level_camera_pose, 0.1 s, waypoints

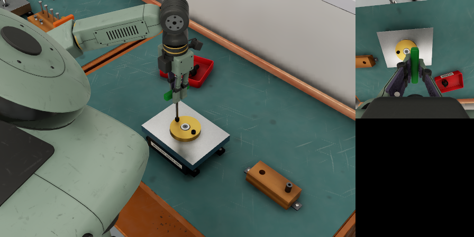R -9 809 880, 1 100 -1, -65 1 76, 14. Base. Camera 1006, 0 72 69, 100 1 0
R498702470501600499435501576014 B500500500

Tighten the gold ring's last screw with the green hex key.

R498702470499600499479501598000
